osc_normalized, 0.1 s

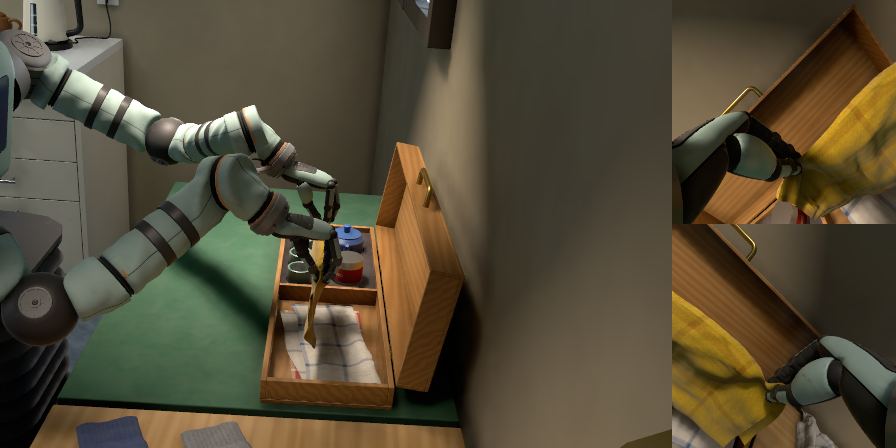R 654 -158 975, 27 7 -96, 96 0 27, 0, tips 13 30 106, 19 42 105, 2 42 106. L 654 30 976, 27 -8 -96, -96 0 -27, 0, tips 14 -33 106, 20 -42 105, 4 -40 106. Base. Camera 630 -1145 1483, 3 92 -40, 100 0 8

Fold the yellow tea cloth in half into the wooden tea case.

[0.014, -0.001, 0.006, -0.001, -0.086, 0.012, 1.00, 0.000, 0.000, 0.000, 0.000, 0.000, 0.000, 0.000, 0.000, 0.000, 0.011, 0.001, 0.006, -0.004, -0.072, 0.013, 1.00, 0.000, 0.000, 0.000, 0.000, 0.000, 0.000, 0.000, 0.000, 0.000, 0.000, 0.000, 0.000]
